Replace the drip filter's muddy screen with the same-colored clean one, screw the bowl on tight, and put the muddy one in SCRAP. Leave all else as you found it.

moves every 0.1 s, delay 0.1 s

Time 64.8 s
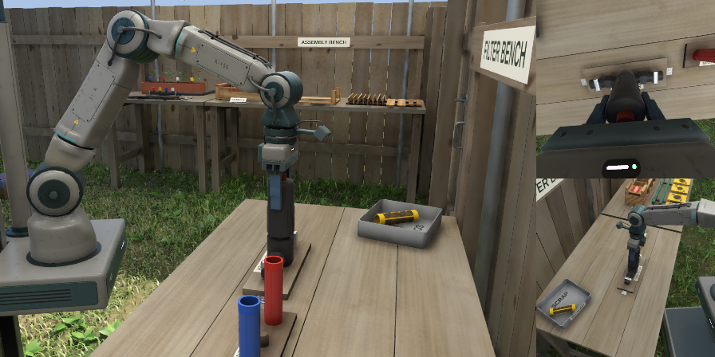C516 R508580494500600499471499404055e431497527

R500505500501500500515
hold
hold
hold
R500499501500492500500
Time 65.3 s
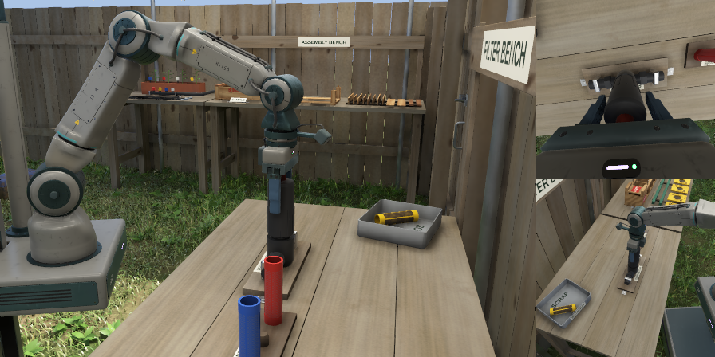C516 R508581494500600500471500404070e431497527

R500499501500471500500
R500499500500453499500
R500499500501446499500
R500500500501445500500
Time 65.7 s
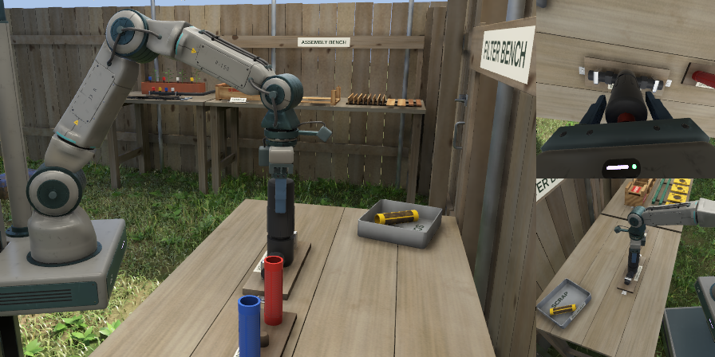C516 R508581495500600500509500400070e430496525

R501500500500445500500
R500500500500445499500
R500499500500445499500
R500500500500445499500
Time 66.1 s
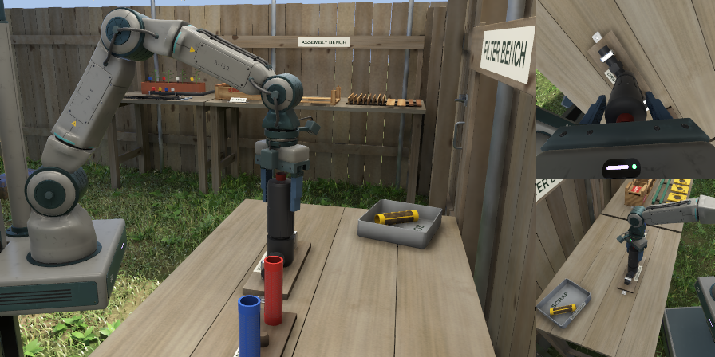C516 R509581495500600500578500438070e429496520

R500500500500445499500
R500500500500445500500
R500499500500445500500
R500500500500445500500
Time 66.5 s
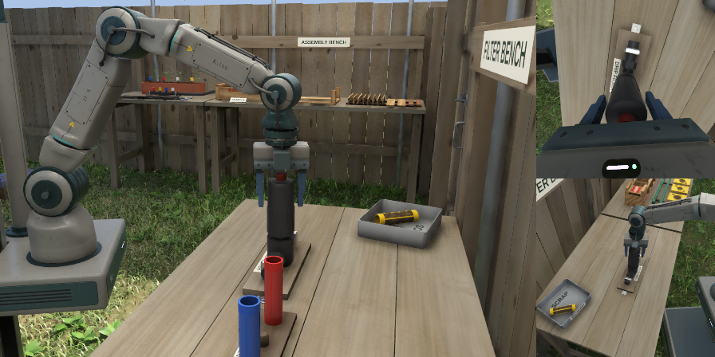C516 R509581495500600500599500514070e428495516

R500499500500446499500
R500500500501445499500
R500500500500445500500
R500500500500445500500
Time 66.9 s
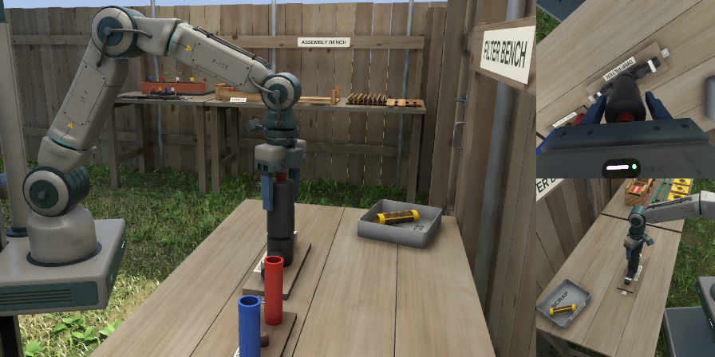C516 R509581495500600500558500581070e427495513

R500500501500445499500
R500500500500445499500
R500499499500445499500
R500499500500445500500
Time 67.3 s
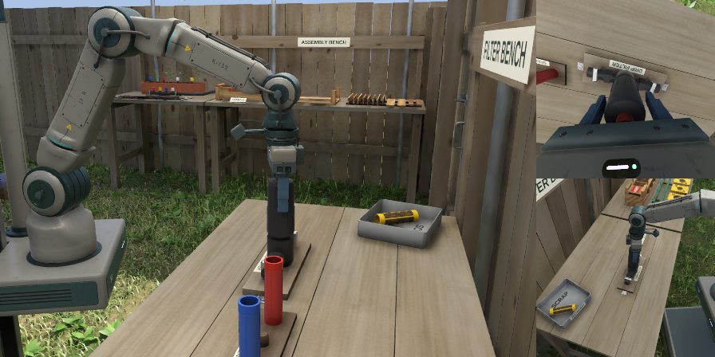C516 R509581495500600500481500598070e427495509

R500500500500445500500
R500500500500445499500
R500500500500445499500
R500499500500445499500
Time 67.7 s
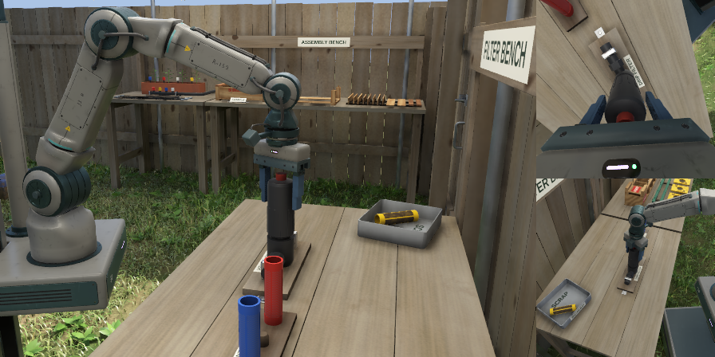C516 R509581495500600500415500553070e426495505

R500500500500445499500
R500499500500446499500
R500499500500446499500
R500500500500445499500
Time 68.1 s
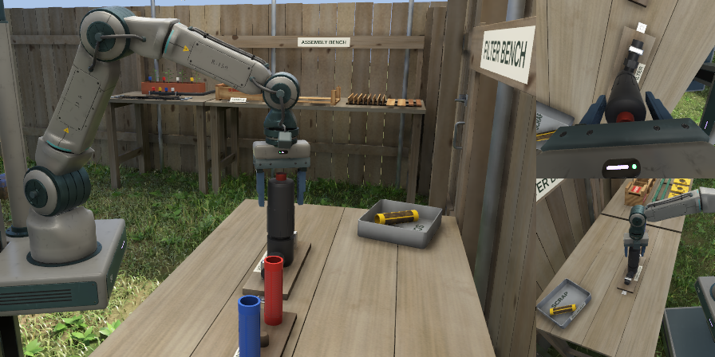C516 R509581495500600500403500476070e425495502

R500500500500445499500
R500500500500446499500
R500500500500450499500
R500500500500455500500e499504484
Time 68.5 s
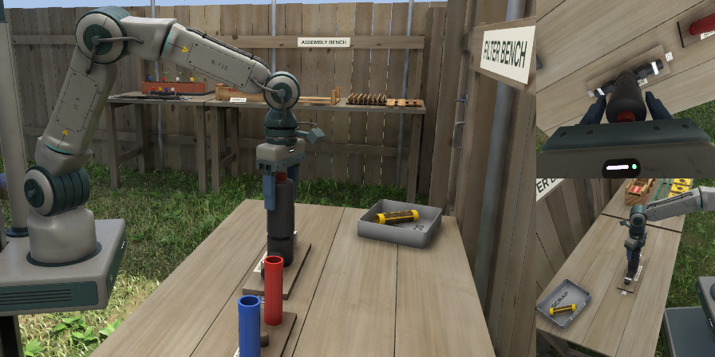C516 R509581495500600500450500413070e425496498

R500499500500471500500
hold
hold
R500500500500500500500
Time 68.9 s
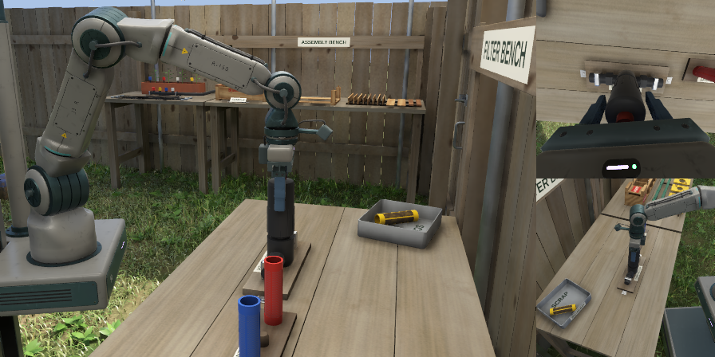C516 R509581495500600500492500400070e425497493

hold
R500500500500500500460
R500500500500500500460
R500500500500500500460
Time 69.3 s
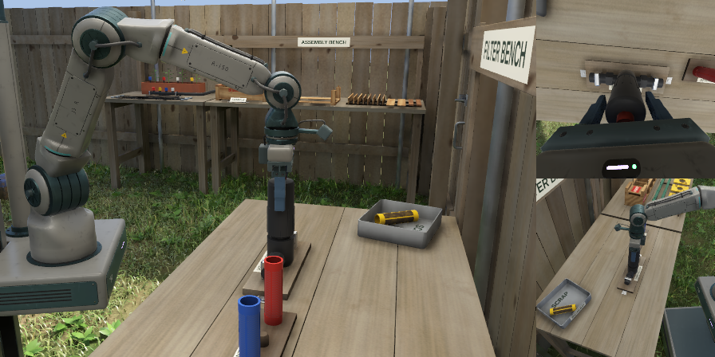C516 R509581495500600500492500400062e425497493

R500500501500500500490
R500500501500503500490
R500500501500521500490
R500500501501541500500
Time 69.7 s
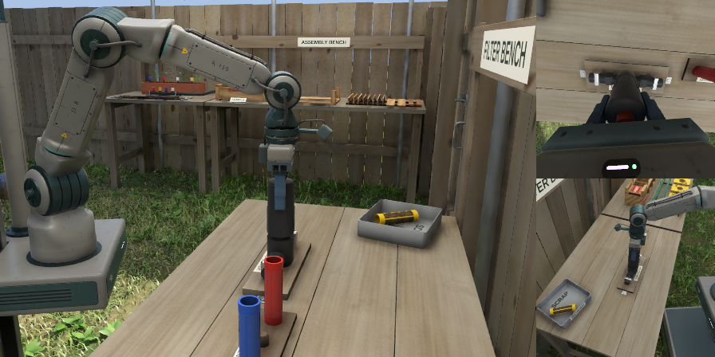C516 R509581495500600499491499400055e425497493

R500500501501552500500
R500501501501555501500
R500501501501555501500
R500501501501555501500
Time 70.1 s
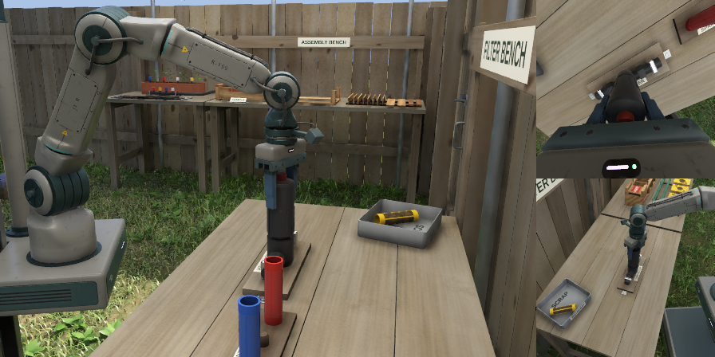C516 R509581494500600499429500429055e425496498

R500501501501555501500
R500501501501555501500
R500501501501555501500
R500501501501555501500
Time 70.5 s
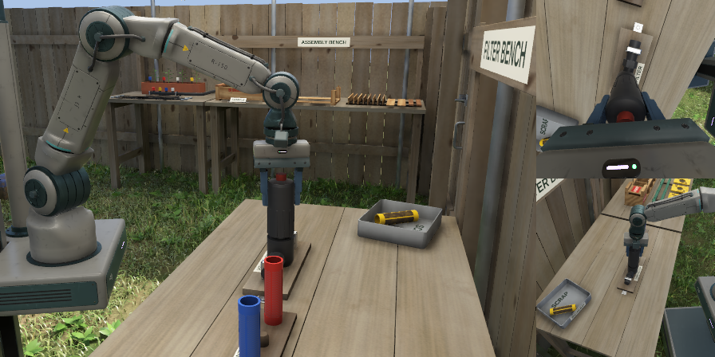C516 R509581494501600499400501503055e425495502

R500501501501555501500e502500504
R500501501501555501500
R500501501501555501500
R500501501502555501500
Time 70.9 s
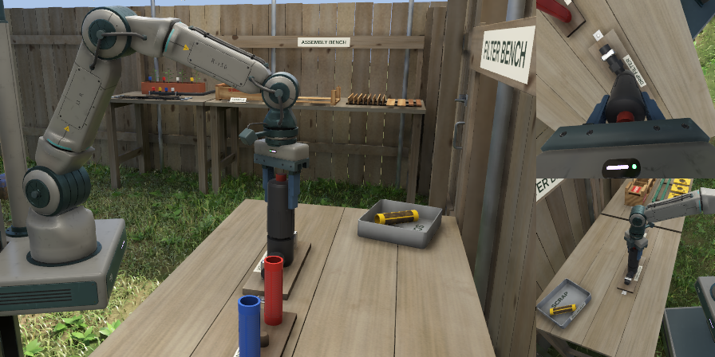C516 R509581494501600499433501574055e426495505

R500501501502555501500
R499501501502555501500
R499501501502555501500
R499501501502555501500
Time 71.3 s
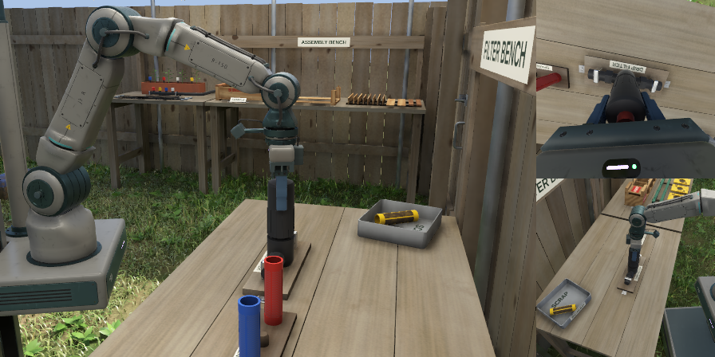C516 R509581494501600498508502600055e426494509

R499501501502555501500
R499501501502555501500
R499501501502555501500
R499501501502556500500
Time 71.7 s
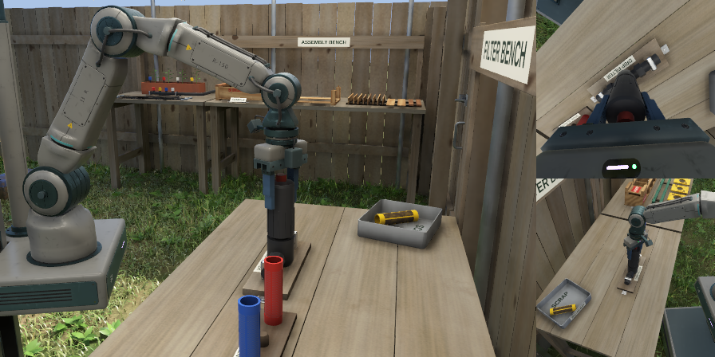C516 R509581494500600498578501563055e427495513

R499501501502556500500
R499501501502555500500
R499501501501555500500
R499501501501555500500
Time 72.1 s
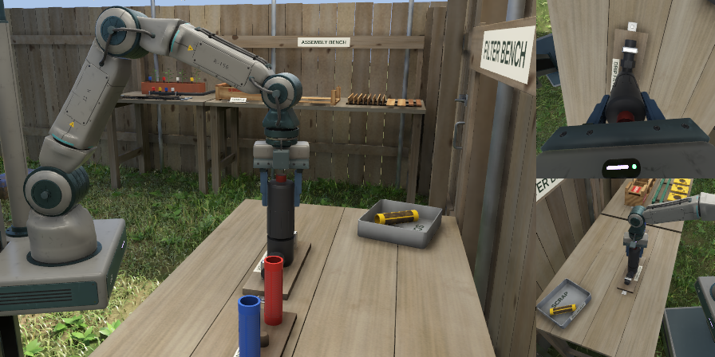C516 R509581494500600499599500486055e428495517

R499501500501555500500
R499501500501555500500
R499501500501555500500
R499501500501555501500
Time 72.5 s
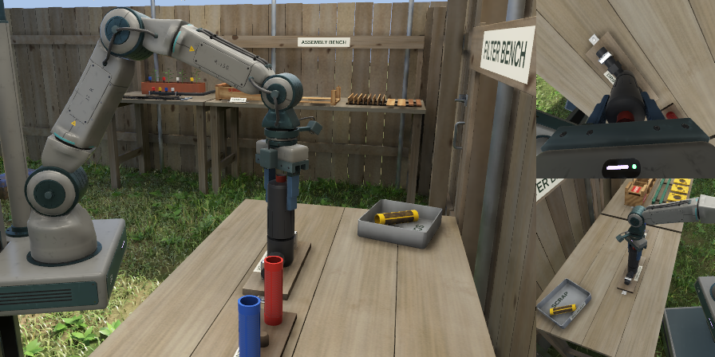C516 R509581494500600499558499419055e429496521

R499501500501552501500
R498501500501549501500
R498501501501536501500
R498500501501517501500
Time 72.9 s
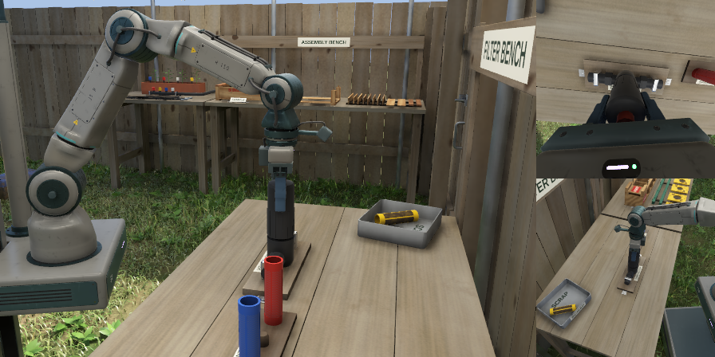C516 R509581494500600499486499401055e431496525

hold
hold
R498500500501500500515
hold
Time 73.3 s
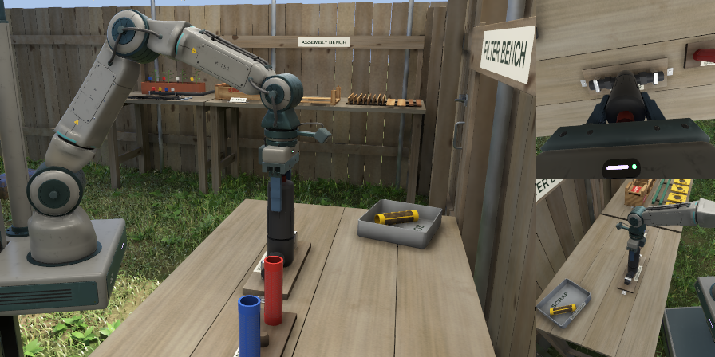C516 R509581494500600499471499404055e431497526

hold
hold
R501500500500494500500
R501500500500475500500
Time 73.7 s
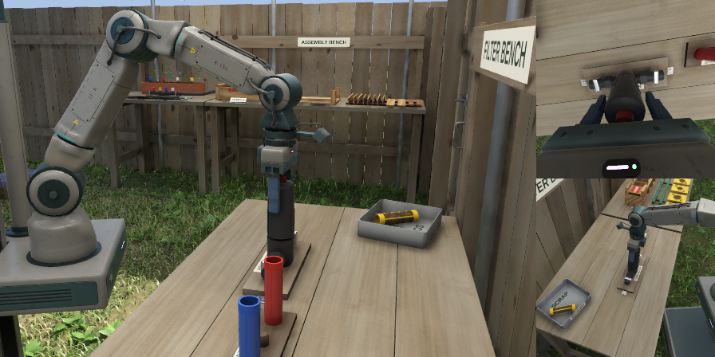C516 R508581494500600500470500405070e431497526

R500500500500456500500
R500500500500447500500
R500500500500445499500
R500500500501445499500
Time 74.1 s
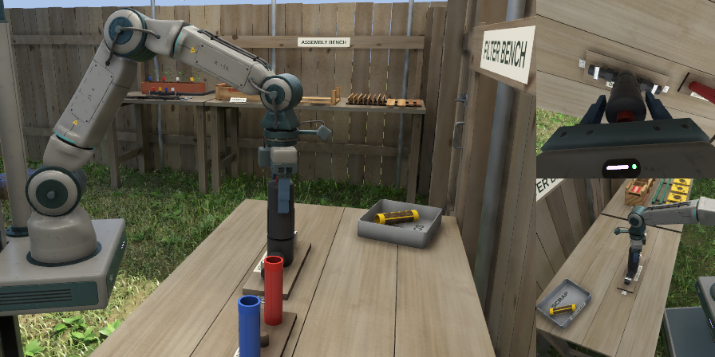C516 R508581495500600500524500403070e430496523

R500500500501445500500
R500500500500445500500
R500500500500445499500
R500500500500445499500
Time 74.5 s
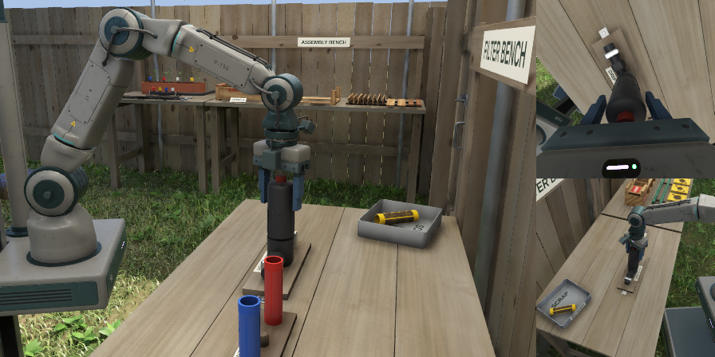C516 R509581495500600500587500451070e429495519

R500500500500445499500
R500500500500445499500
R500499500500445499500
R500500500500445500500
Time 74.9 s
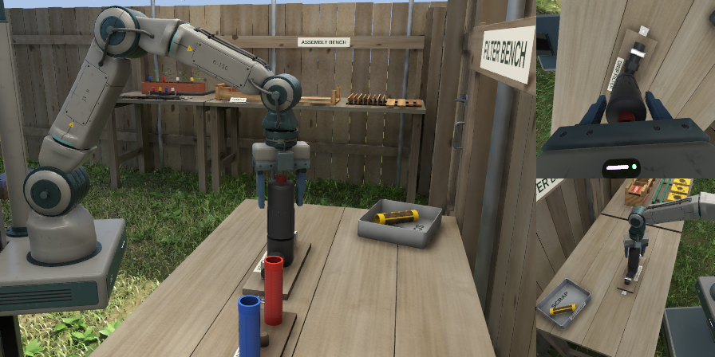C516 R508581495500600500596500530070e428495515

R500500500500445500500
R500500500500445500500
R500500500500445499500
R500500500500445499500
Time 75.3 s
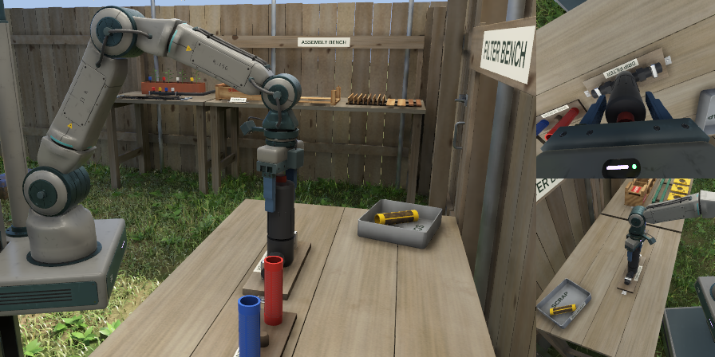C516 R508581495500600500544500590070e427495511

R500500500500445499500
R500500500500445500500
R500500500500445500500
R501500500500445499500
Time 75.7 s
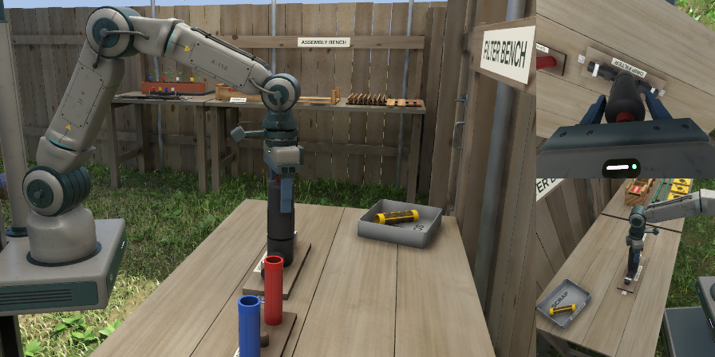C516 R509582495500600500465500594070e427495508

R500500500500445499500
R500500500500445499500
R500500500500445499500
R500500500500445499500
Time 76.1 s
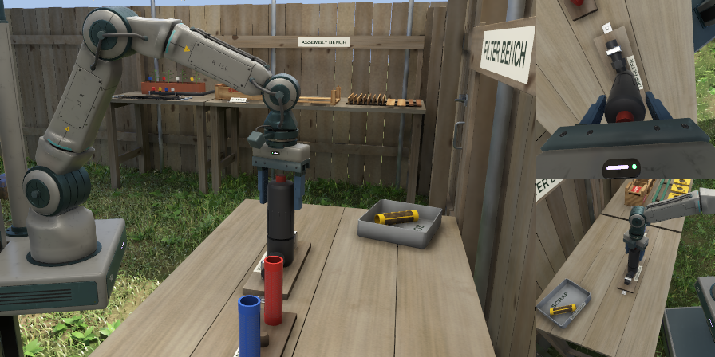C516 R509582495500600500408500539070e426495504

R500500500500445499500
R500500500500445499500
R500500500500445499500
R500500500500446499500
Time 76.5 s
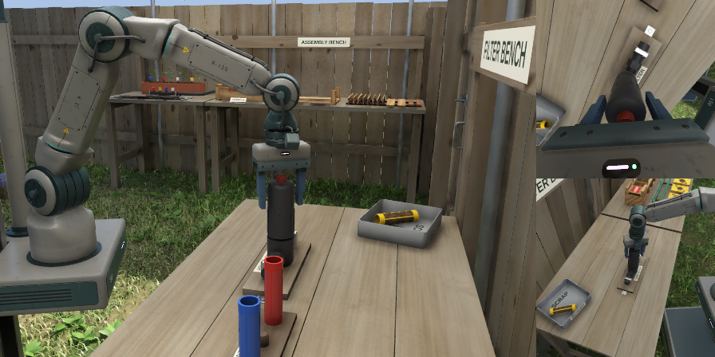C516 R509582495500600500408500460070e425495500

R500500500499446499500
R500500500499445499500
R500499500500450500500e499504485
R500499499500470500500
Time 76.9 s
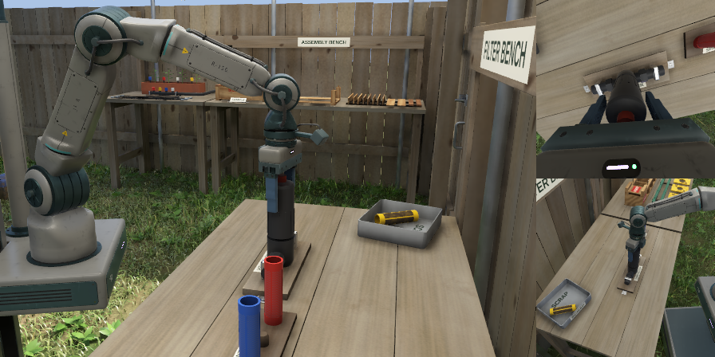C516 R509582495500600500466500406070e425496496

R500500499
hold
R500500501500500500500
hold
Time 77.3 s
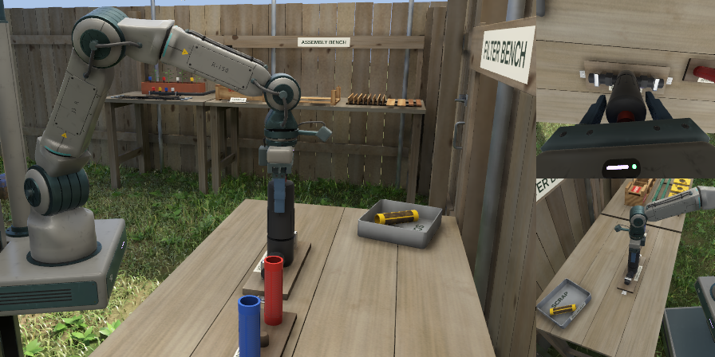C516 R509582495500600500492500400070e425497493

R500500500500500500460
R500500500500500500460
R500500500500500500460
R500500501501500500490
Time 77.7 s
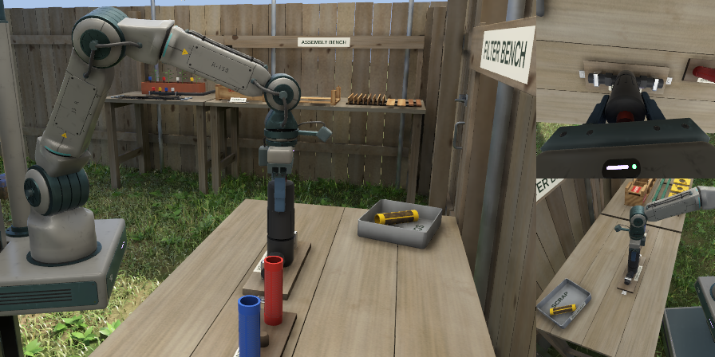C516 R509582495500600499492499400055e425497493

R500500501501505500490
R500500501501524500490
R500500501501543500500
R500500501501551501500
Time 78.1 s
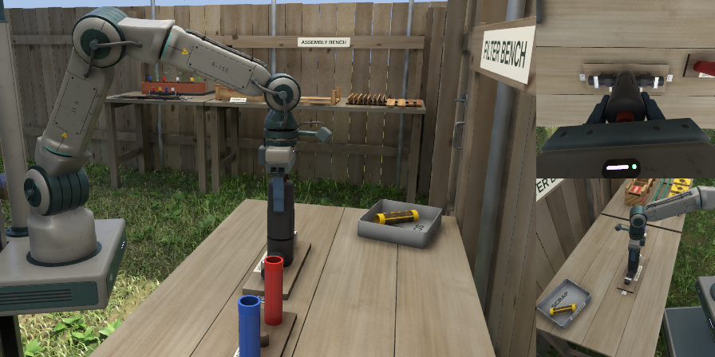C516 R509582495500600499478499403055e425497494

R500500501501553501500
R500500501501553501500
R500500501501553501500
R500501501501553501500
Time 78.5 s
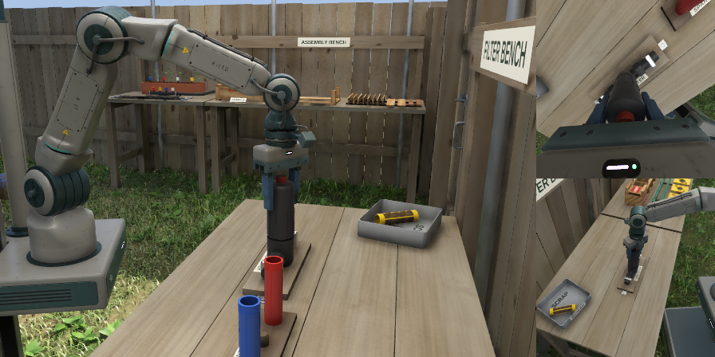C516 R509582494500600499416500446055e425496499

R500501501501554501500
R500501501501554501500
R500501501501553501500
R500501501501553501500
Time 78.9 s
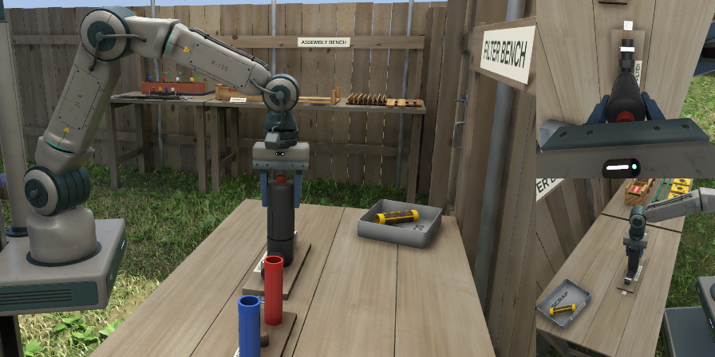C516 R509582494501600499402501521055e426495503

R500501501501553501500
R500500501501553501500
R500500501502553501500
R500500501502553501500
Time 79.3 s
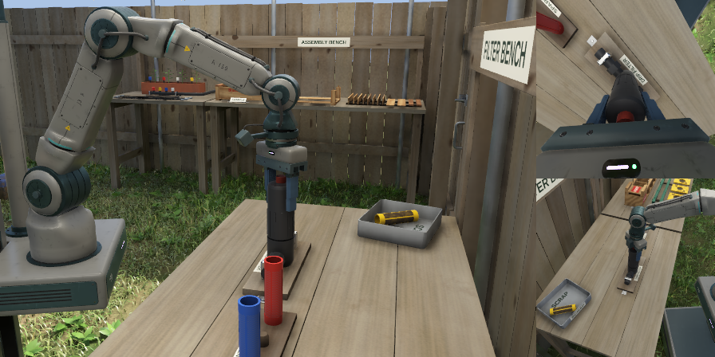C516 R509582494501600499446502584055e426495507

R500500501502553501500
R500500501502554501500
R500500501502554501500
R500500501502553501500
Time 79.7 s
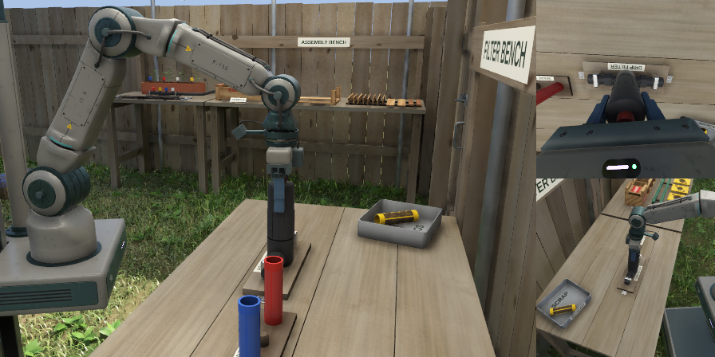C516 R509582494500600498521501598055e427495511

R500500501502553501500e502501503
R500500501502553500500
R500500501502553500500
R500500501502553500500
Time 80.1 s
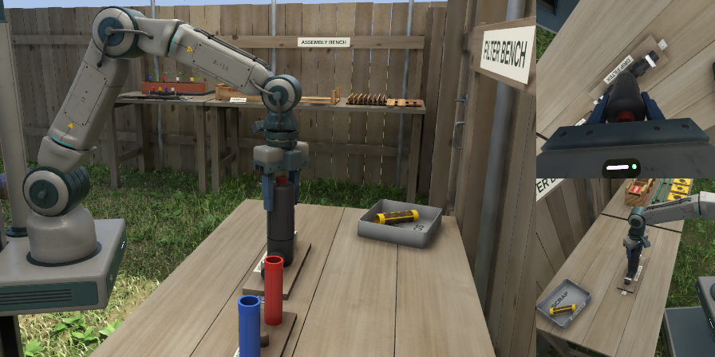C516 R509582494500600499584501554055e428495514

R500500501501553500500
R500500500501554500500
R500500500501554500500
R500500500501553500500
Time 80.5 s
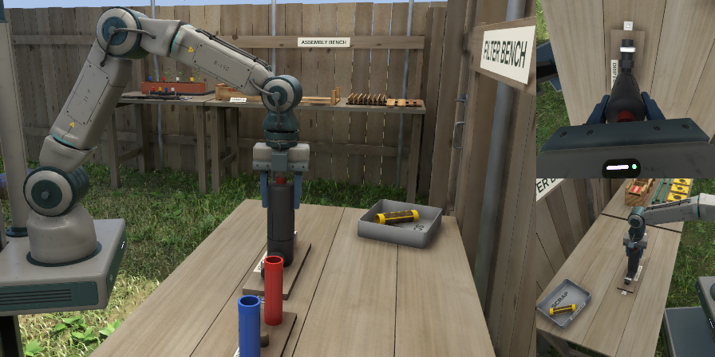C516 R509582494500600499598500479055e429495517

R500500500501551500500
R500500500501545500500
R500500500501538500500
R500500500501534500500
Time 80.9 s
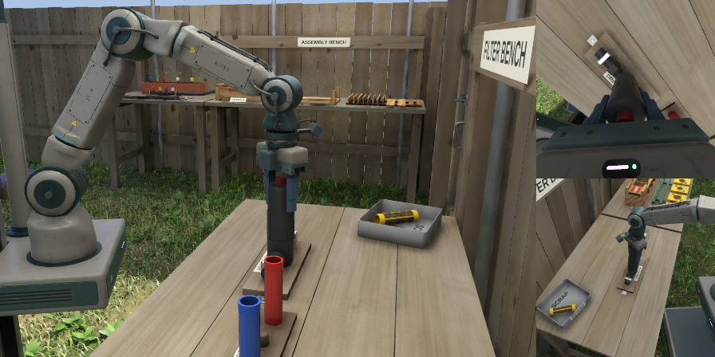C516 R509582494500600499558499419055e430496521

R500500500501534500500
R500500500501535500500
R500500500501536501500
R498500500501537501500
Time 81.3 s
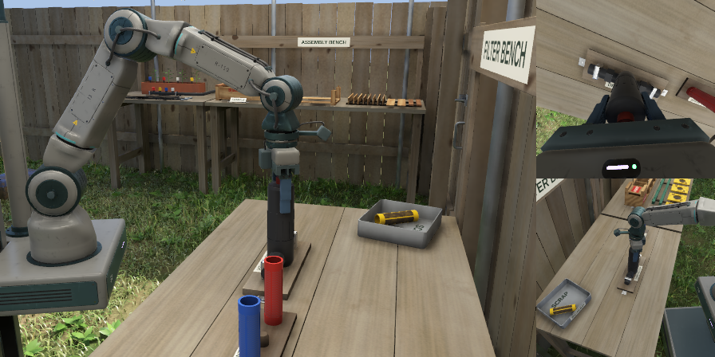C516 R509582494501600499514499401056e430496524

R499500500501534501500
R499500500501523501500
hold
hold
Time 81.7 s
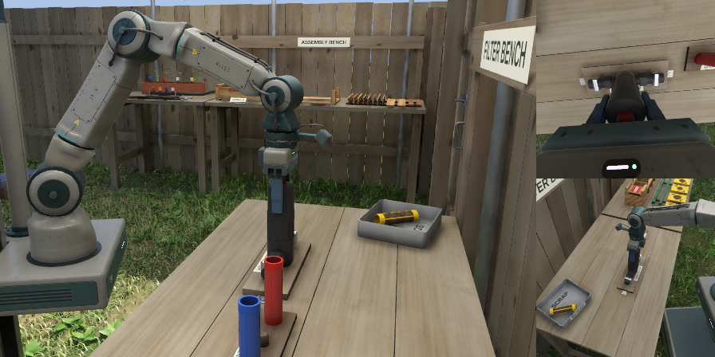C516 R509582494500600499473499404056e431497526

R499500500501502500519
hold
hold
hold
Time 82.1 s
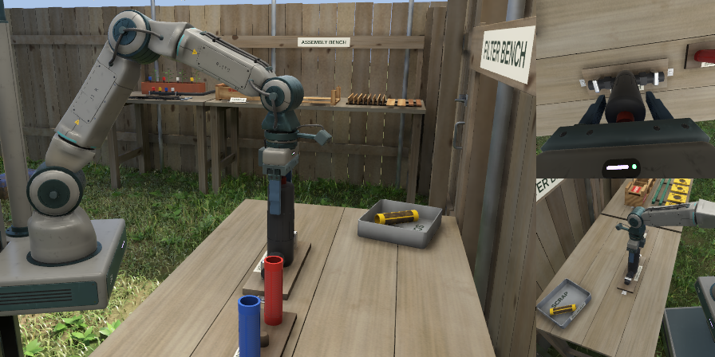C516 R509582494500600499471499404074e431497526

R500500501500500500503
R500489500
R500472500500500500505e495497503
R500457500e493496505
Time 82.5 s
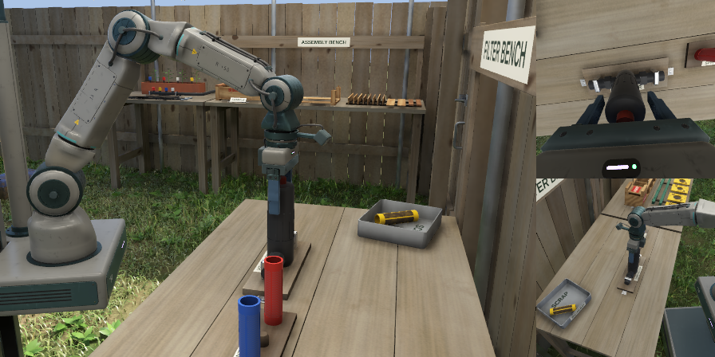C516 R509580494500600500471500404077e431497526

R501450501500500500504e493497504
R498452500500498500500e492496501
R492459501500495500505
R482468504500490500500
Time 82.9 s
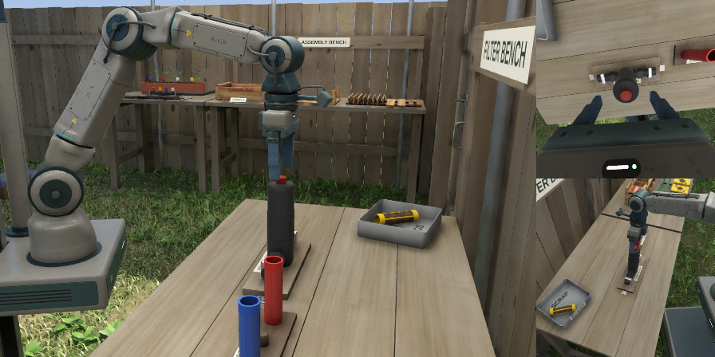C516 R508561494500600500472500404086e427495528

R471475506500483500504
R465481507500480500500
R466484507500481500500
R477489505500486501500
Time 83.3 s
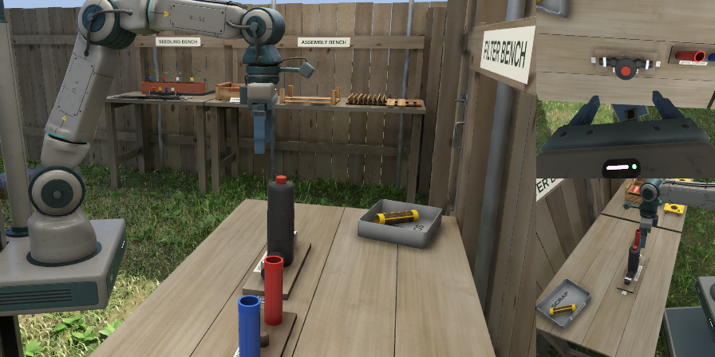C516 R497550497501600500493500400095e414489525

R490495502
R499500500
R501501500500500500500
hold
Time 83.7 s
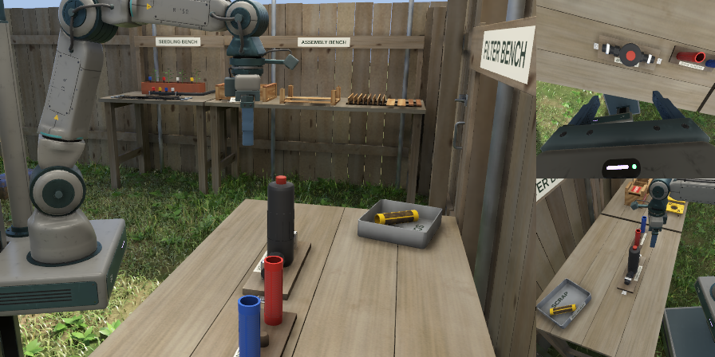C516 R491547498500600500505500400095e408487523

R500500500
hold
hold
hold
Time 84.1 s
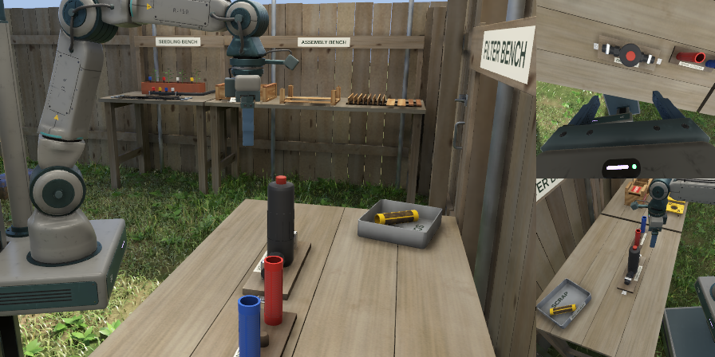C516 R491547498500600500506500400095e408487523

hold
hold
hold
